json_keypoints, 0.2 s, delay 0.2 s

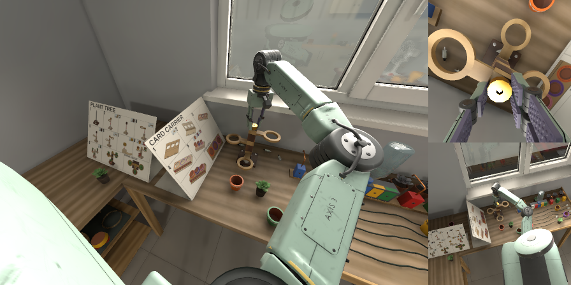R 796 190 221, 0 0 -100, -63 78 0, 30. Base. Camera 228 45 573, 66 41 -64, 53 -85 0
{"arm": {"points": [795.3, 189.6, 341.1, 811.5, 170.0, 221.1, 779.9, 209.2, 221.0]}, "base": [0.0, 0.0, 0.000]}

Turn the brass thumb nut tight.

{"arm": {"points": [795.5, 190.0, 340.1, 791.9, 169.8, 220.1, 799.5, 209.6, 220.0]}, "base": [0.0, 0.1, 0.000]}
